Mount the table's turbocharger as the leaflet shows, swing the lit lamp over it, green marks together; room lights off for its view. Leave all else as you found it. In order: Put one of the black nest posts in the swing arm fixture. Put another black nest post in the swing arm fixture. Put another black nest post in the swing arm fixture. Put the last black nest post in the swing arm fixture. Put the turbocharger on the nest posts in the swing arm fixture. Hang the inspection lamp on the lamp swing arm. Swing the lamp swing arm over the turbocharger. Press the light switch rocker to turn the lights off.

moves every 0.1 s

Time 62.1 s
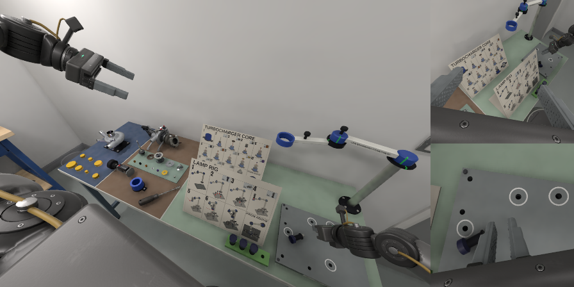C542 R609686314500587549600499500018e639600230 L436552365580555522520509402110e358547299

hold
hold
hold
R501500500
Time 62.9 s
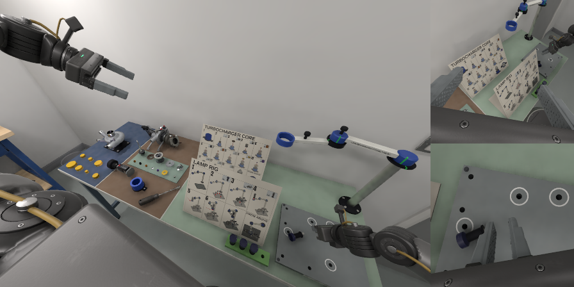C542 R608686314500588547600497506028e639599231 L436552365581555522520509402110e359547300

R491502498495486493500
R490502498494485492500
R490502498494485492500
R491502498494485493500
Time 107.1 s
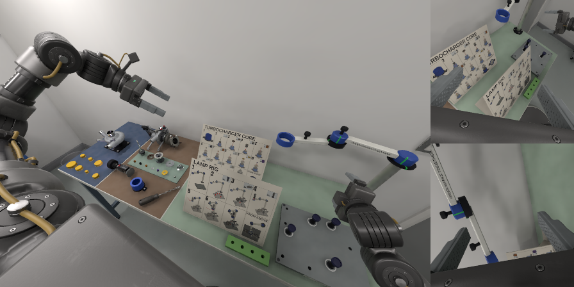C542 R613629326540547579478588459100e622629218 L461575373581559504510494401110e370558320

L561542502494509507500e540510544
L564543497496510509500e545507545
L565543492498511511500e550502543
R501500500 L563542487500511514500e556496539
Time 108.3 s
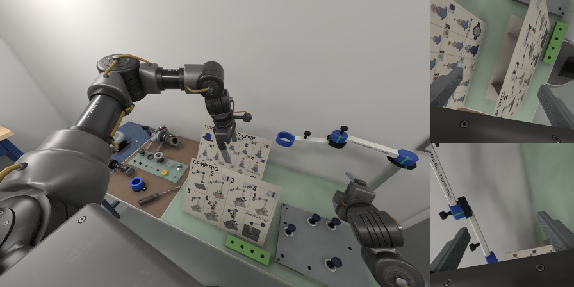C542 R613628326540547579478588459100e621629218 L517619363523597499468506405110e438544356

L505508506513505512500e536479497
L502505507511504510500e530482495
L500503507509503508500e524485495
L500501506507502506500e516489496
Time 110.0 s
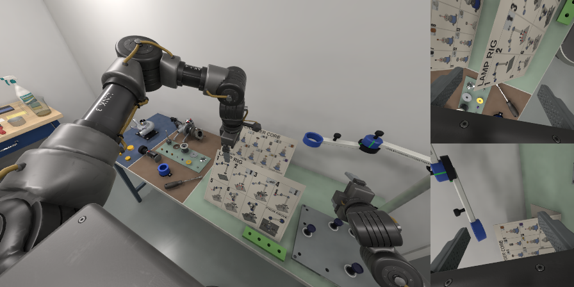C542 R612628326540547579478588459100e621629218 L518621367509599515460517410110e454534353

B443496570
L499499498501499500500 B439496574
B436496575
B437496576
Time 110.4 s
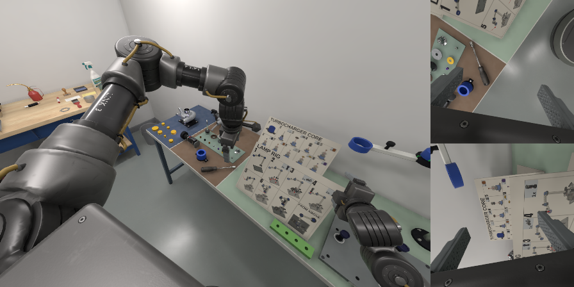C542 R612628326540547579478588458100e621630217 L518621367509598515461518410110e454534353

B437495577
R501500500 B438495575
B442496569
B447497562
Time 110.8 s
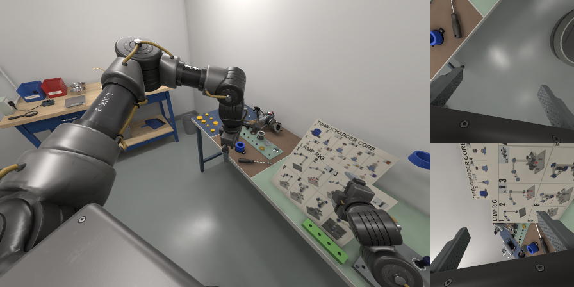C542 R612628327540547579478588458100e620629219 L518621367509598516461518410110e449534350

R503501499 B453497556
B459498550
L503501501 B467498540
L503501501 B476499529
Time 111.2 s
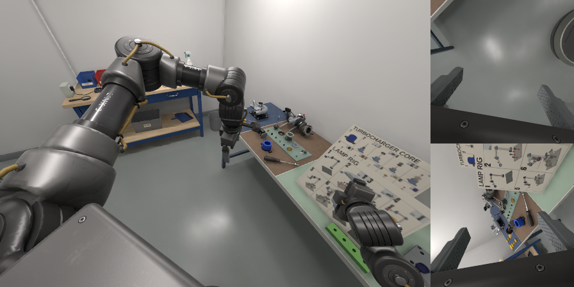C542 R613628327540547579478588459100e621630219 L518621367509598516461518410110e452534353

R502502501 B484499518
L504501502 B493499508
R504502500 B501499504
R503502501 B508499506
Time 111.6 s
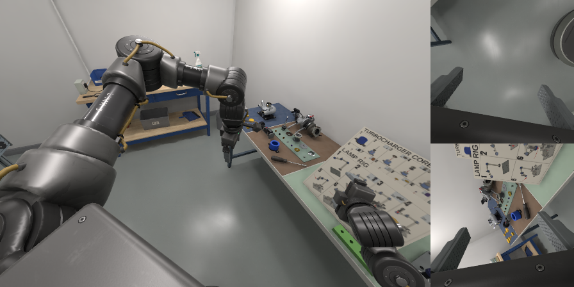C542 R613628326540547579478588459100e621630218 L518621367509598516460518410110e455534355

B514499511
B520500516
L499501502499501500500 B526500521
L499501502 B531500523
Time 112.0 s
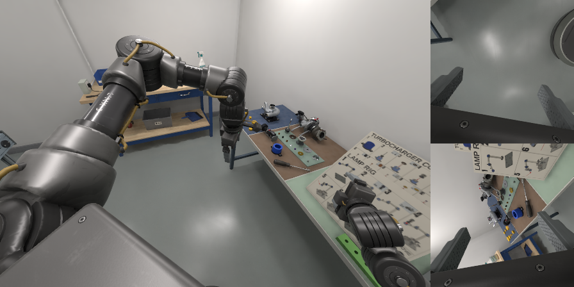C542 R613628326540547579478588459100e621630218 L518621367509598515460518410110e455534354

L500501502500500500500 B536500526
R501501502 L501501501 B541501530
B545501533
B550502535
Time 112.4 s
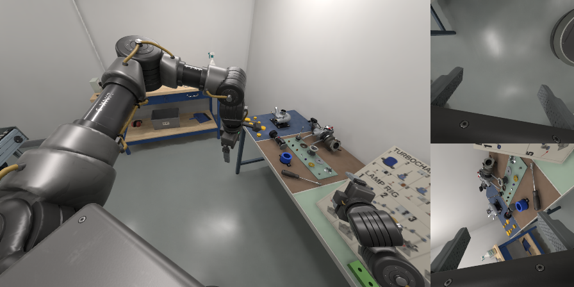C542 R612628327540547579478588459100e620630218 L518621367509598516460518410110e454534354

B555502537
B559502539
B561503540
B564503543
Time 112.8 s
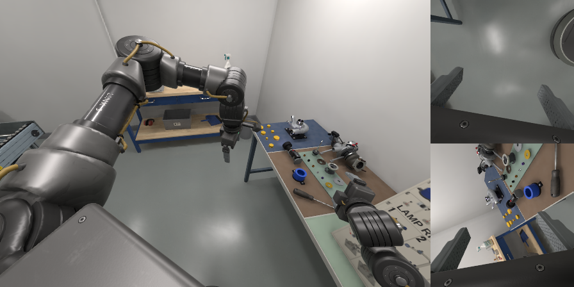C542 R612628326540547579478588459100e620630218 L518621367509598515460518410110e454534354

B567503543
B569503543
B572504545
B572504544
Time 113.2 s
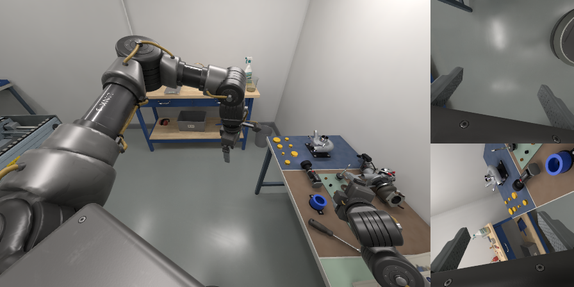C542 R612628327540547579478588459100e622630224 L518621367509598516460518410110e453534357

B571504543
B572504543
L498499499 B572504542
B571503540
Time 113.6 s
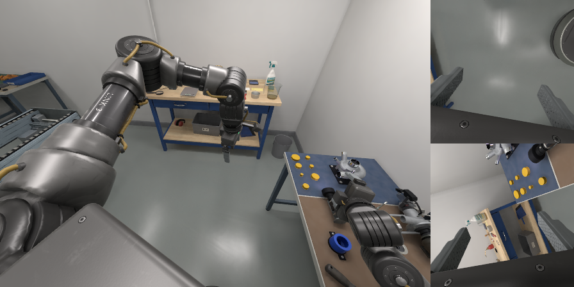C542 R612628326540547579478588459100e620630218 L518621367509598515460518410110e454534354

B570503540
B568503541
B566503540
B562503538
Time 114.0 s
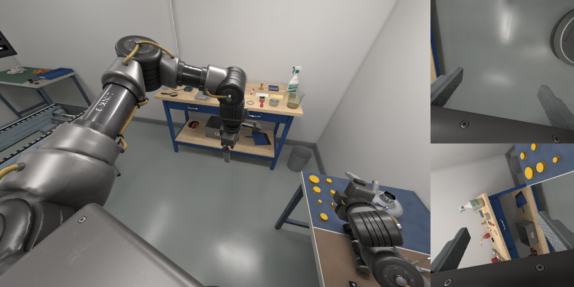C542 R612629326540547579478588458100e620630217 L518621367509598515460517410110e453534354

B559503536
B557503533
B553502530
B548502527
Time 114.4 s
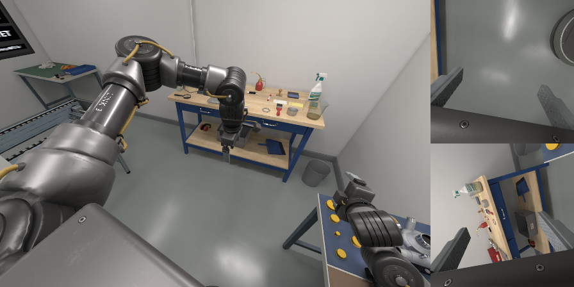C542 R612629326540547579478588458100e620630217 L518621367509598515460518410110e454534353

B543502525
B539502523
B534501518
R499499498 L500499498 B528501514
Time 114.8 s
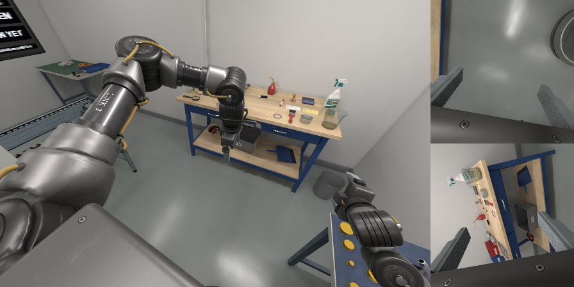C542 R612629326540547579478588458100e620630217 L518621367509598515460517410110e454534353

B522501512
B517501509
B511501504
B505501502
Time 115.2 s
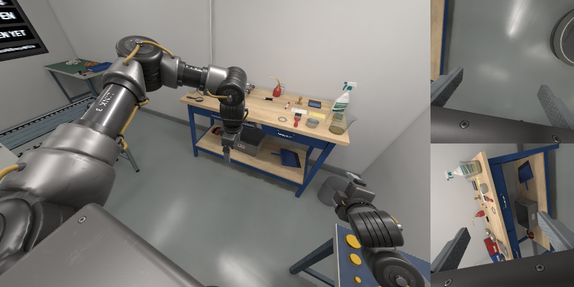C542 R613629326540547579478588458100e620630217 L518621366509598515460517410110e454534353

B501501499
B502501495
B505501489
B507501481
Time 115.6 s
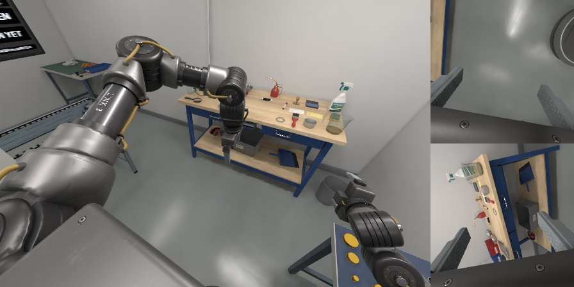C542 R613628326540547579478588459100e621630218 L518621367509598516460518410110e455534355

B509500472
R502501500 L503501501 B512500465
R502500498 B515500459
B517500453
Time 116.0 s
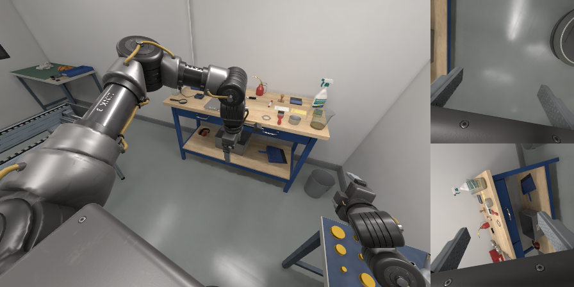C542 R613628326540547579478588458100e621630216 L518621367509598515460518410110e457534355

B518500445
R501500500500501500500 B520499439
L501500500 B522499433
B524499430
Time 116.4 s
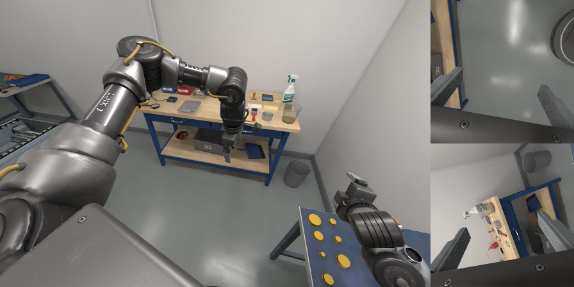C542 R613628326541547578478588459100e623628218 L519621367509598515460518410110e455534354

R501501499 B526498424
B527498419
B528498416
R501500499 L501499499 B529497414
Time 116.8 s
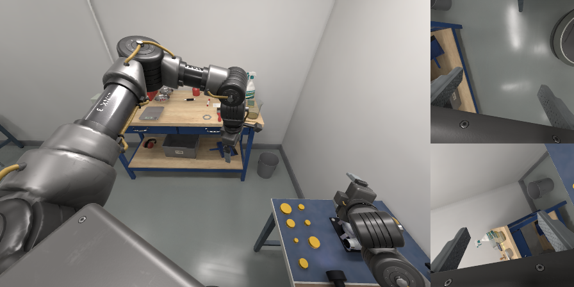C542 R613628326541547578478588459100e623628218 L519621367509598515460518410110e455534354

B530497411
B531497411
B531497412
B531496411
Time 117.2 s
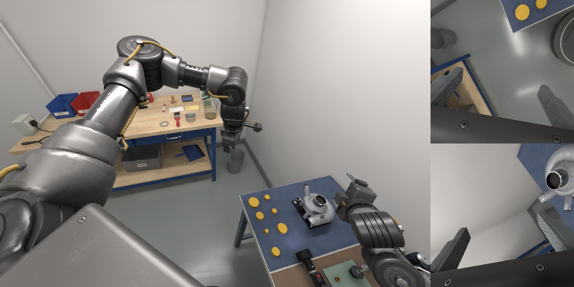C542 R613628325541547578478588459100e622628217 L519621367509598515460517410110e455534353

B531496412
B531496415
B532496416
B531497419
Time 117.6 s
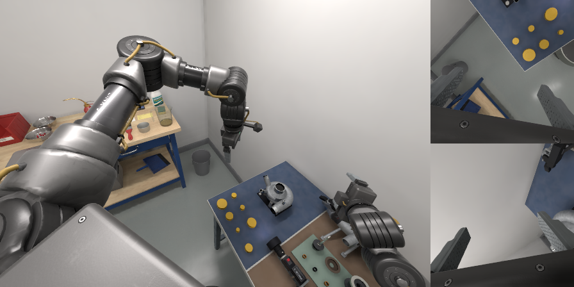C542 R613628326541547578478588459100e622628217 L519621367509598515460518410110e455534354

B530497421
B528497424
B527497427
B526497432
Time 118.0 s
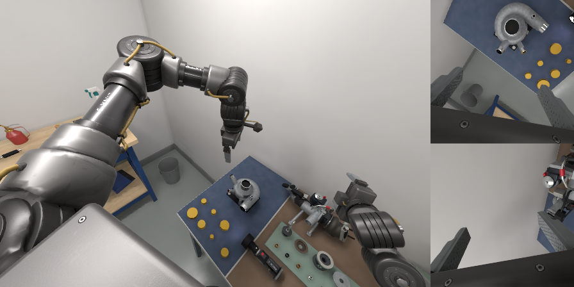C542 R613629325541547578478588459100e622628217 L519621366509598515460517410110e455534353

B525497435
B523497440
L499500500 B521498444
R499499500 B519498449
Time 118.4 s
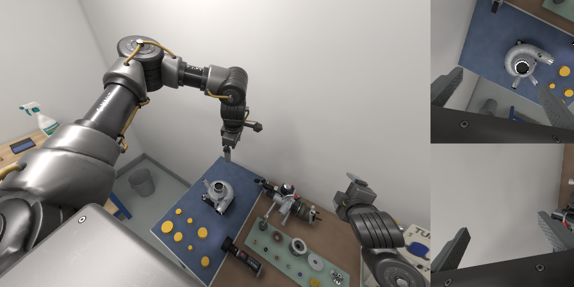C542 R613629325541547578478588459100e622628217 L519621366509598515460517410110e455534353

B517498453
B516498457
B514498464
R499500500 L499500500 B511498470
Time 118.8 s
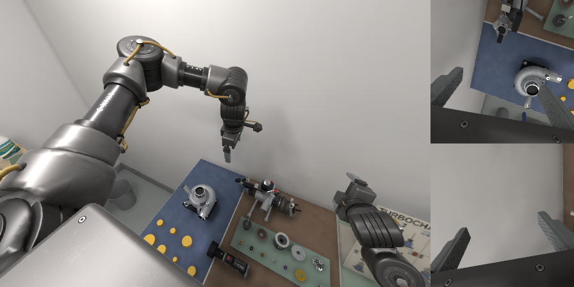C542 R613628326541547578478588459100e622628218 L519621367509598515460518410110e455534354

B508498476
B506498482
L497499499 B504498487
R499499500 B502498493
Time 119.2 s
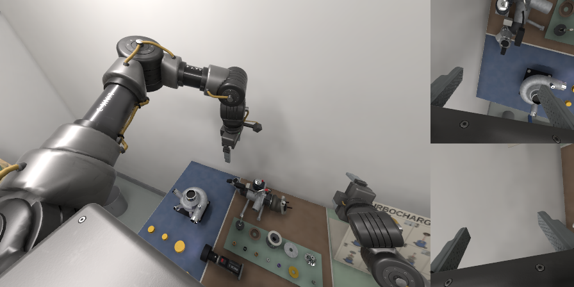C542 R613629326541547578478588459100e622628218 L518621367509598515460517410110e454534354

hold
R499500501500499500500
hold
hold
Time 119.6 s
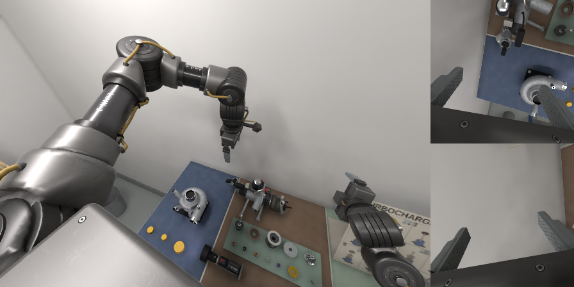C542 R613629326540547579478588458100e621630217 L518621367509598515460518410110e454534354

hold
hold
hold
hold
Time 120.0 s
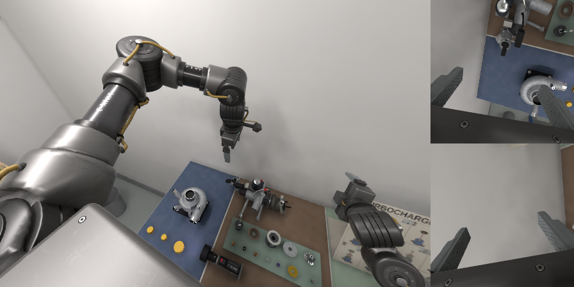C542 R613629326540547579478588459100e621630217 L518621367509598515460518410110e454534354

R491508501499500501500 L499510502500500500460 B500500500
R481518502497499501500 L499522503500500500460
R472528503496499501500 L498535506500500500460
R466535504495499502500 L498543508500500500468
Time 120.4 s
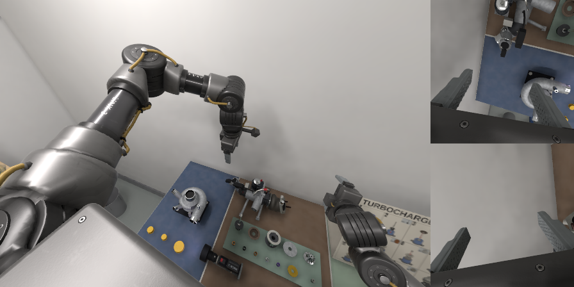C542 R605636327538550578477587456100e626623225 L518630368509598516460518410077e455540356

R464538503494499502500 L497548509
R459540503493498503500 L497550508
R459539502494498502500 L497550507
R458540501494498503500 L497549507
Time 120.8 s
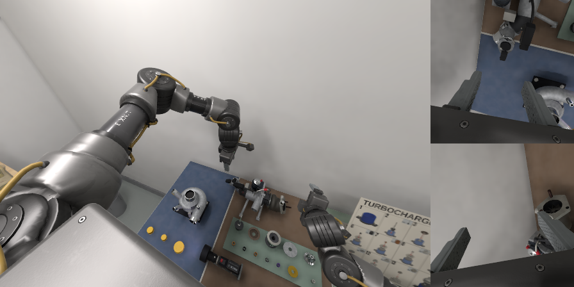C542 R589652328535558574475582448100e621621237 L517651372508599515460517410060e457555357

R460537503494499503500 L498545507
R460539502494499503500 L498542507
R462536503494498502500 L499532506
R465534502494498502500 L499521503
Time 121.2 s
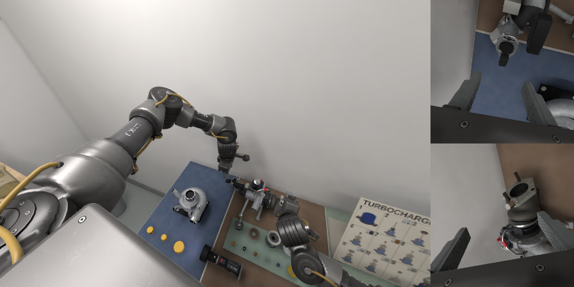C542 R572669330531565569474576441100e607630241 L516669375508599515460517410060e459567356

R473526501496499502500 L499510501
R482517500498499501500 L500502500500500500500
R491508500
hold
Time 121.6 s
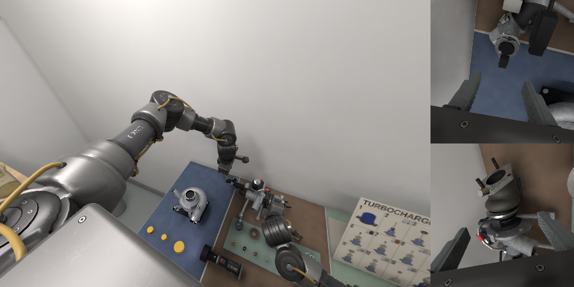C542 R564677331530568567473573437100e599635242 L516671375508598515460517410060e460569356

hold
hold
L499500499
hold
